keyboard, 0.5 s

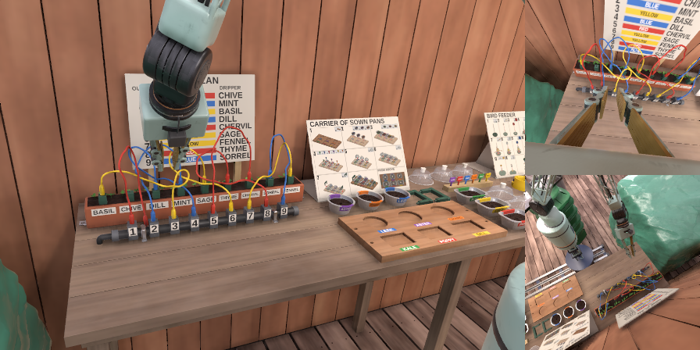R -205 326 842, -22 74 63, 94 -2 35, 24. Base. Camera 602, 2 38 92, 100 -6 0

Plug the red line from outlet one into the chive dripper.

> d31 r9 w28 i1 e8 j2
